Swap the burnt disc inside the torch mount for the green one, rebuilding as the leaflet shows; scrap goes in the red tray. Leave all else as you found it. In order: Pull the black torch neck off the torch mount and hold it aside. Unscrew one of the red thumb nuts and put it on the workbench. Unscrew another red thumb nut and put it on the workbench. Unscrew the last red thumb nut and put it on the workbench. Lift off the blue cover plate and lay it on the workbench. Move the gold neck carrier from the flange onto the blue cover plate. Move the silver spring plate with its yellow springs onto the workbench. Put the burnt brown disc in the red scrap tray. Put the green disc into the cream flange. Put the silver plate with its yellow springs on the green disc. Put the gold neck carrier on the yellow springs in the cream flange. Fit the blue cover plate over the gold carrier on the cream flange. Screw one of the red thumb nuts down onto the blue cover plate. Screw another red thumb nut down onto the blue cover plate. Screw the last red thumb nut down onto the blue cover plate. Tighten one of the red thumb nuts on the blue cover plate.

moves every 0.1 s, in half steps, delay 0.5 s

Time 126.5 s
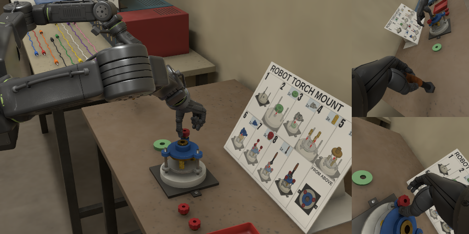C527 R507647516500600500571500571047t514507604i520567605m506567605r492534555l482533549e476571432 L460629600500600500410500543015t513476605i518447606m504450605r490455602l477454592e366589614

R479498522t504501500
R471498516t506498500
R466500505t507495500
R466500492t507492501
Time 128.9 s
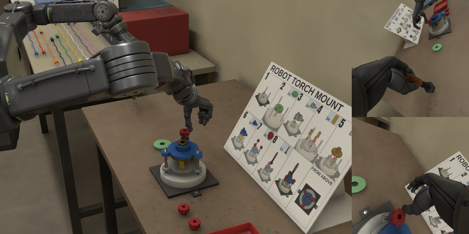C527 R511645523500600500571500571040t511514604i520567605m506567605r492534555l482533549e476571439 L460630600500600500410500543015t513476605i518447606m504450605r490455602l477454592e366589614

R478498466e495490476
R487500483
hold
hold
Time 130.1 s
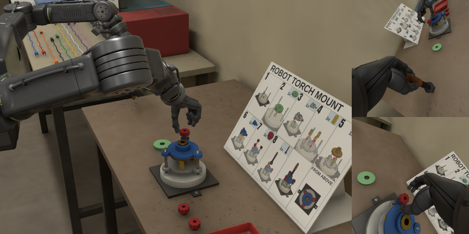C527 R504643514500600500571500571042t513512604i520567605m506567605r492534555l482533549e475567430 L460629600500600500410500543015t513476605i518447606m504450605r490455602l477454592e366589614

R532500501t498507500
R524500515t498509500
R515498523t500508500
R500498527t501506500e501500533
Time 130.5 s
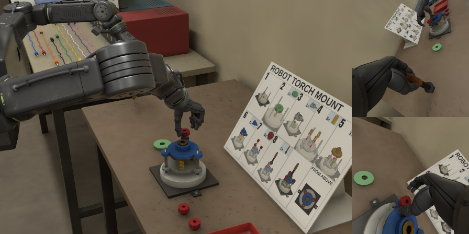C527 R506646516500600500571500571047t514507605i520567605m506567605r492534555l482533549e476570433 L460629600500600500410500543015t513476605i518447606m504450605r490455602l477454592e366589614

R490498527t503504500
R479498522t504501500
R471498516t506499500
R466500505t506496500
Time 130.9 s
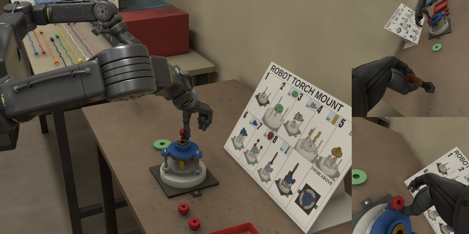C527 R512647516500600500571501571043t511511604i520567605m506567605r492534555l482533549e476571434 L460630599500600500410500543015t513476605i518447606m504450605r490455602l477454592e366589614

R466500492t506492501
R471500479t505489501
R478498469t502487501
R485492467t499487501 Lt501486496
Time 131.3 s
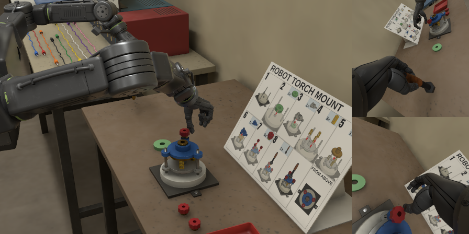C527 R511647521500600500571500571036t508519604i520567605m506567605r492534555l482533549e476571438 L460630600500600500410500543015t513476605i518447606m504450605r490455602l477454592e366589614

R489484467t496490501
R491478468t495494500
R493476470t496501500
R494482478t498504500
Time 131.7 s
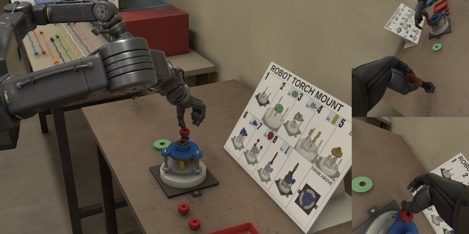C527 R506646522500600500571500571034t517520604i520567605m506567605r492534555l482533549e476570438 L460630600500600500409500543015t513476605i518447606m504450605r490455602l477454592e366589614

Rt499505500
hold
hold
hold
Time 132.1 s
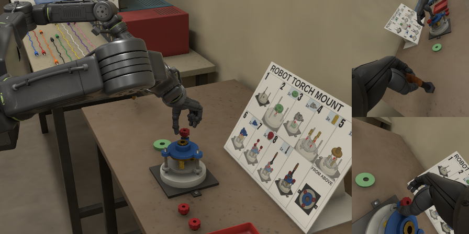C527 R504644517500600500571500571047t515507605i520567605m506567605r492534555l482533549e475568432 L460629599500600500410500543015t512476605i518447606m504449605r490455602l477454592e366589614

R497498498
R497498498500506500500t500502500i500498501m500498501e498494509
R498500496500530500500t500504499i500498500m500499500l501500500e499494519
R498500496500560500500t501514498i500494499m500494499r500500499l501500499
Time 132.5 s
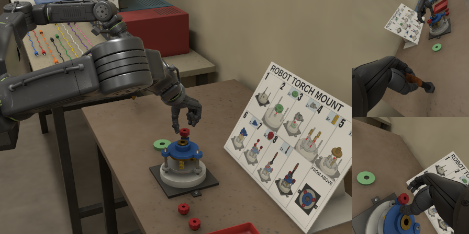C527 R504642514500600500571500571043t513511605i520567605m506567605r492534555l482533549e475567430 L460629600500600500410500543015t512476605i518447606m504449605r490455602l477454592e366589614

R500504497500592500500t500503500i500498500m500498500r500500501l501499501e501498560
R498506499501610498500t500511498i500493499m499493499r500500499l500500499
R498510499500620497500t499494501i500502501m500501501r500500501l500500501e497508599
R497514498498622499500e489508609 Lt503486496m500501500
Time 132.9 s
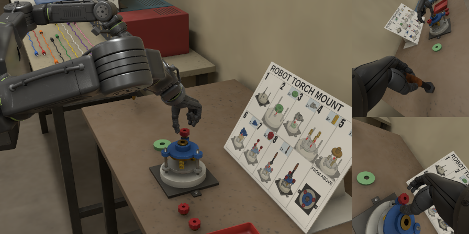C527 R504642514500600500571500570042t513512605i520567605m506567605r492534555l482533549e475566430 L460630600500600500410500543015t512476605i518447606m504449605r490455602l477454592e366589614

R497516498498612499500e477496612
R497516498498596499500i500501500e473494601
R497508498500562497500m500501500e479498569
hold
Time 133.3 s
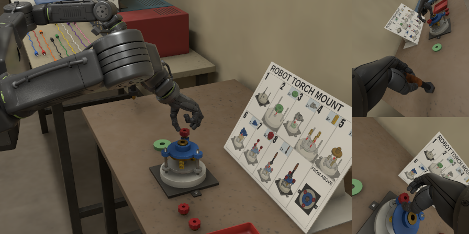C527 R504643514499600500596501529029t513520604i520562605m505562605r492534555l482533550e475566438 L460629600500600500410500543015t512476605i518447606m504449605r490455602l477454592e366589614

R498500496
R501500496500502500500
R500500497
hold
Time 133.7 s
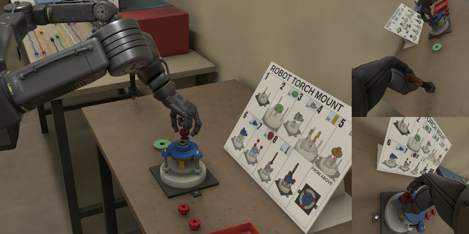C527 R504646514499600500592501462036t512515605i520564606m506563605r492534556l482533550e472566456 L460630600500600500410500543015t513476605i518447606m503449606r490455602l477454592e366589614

hold
hold
Rt500505500i500494500m500495500
R498498496
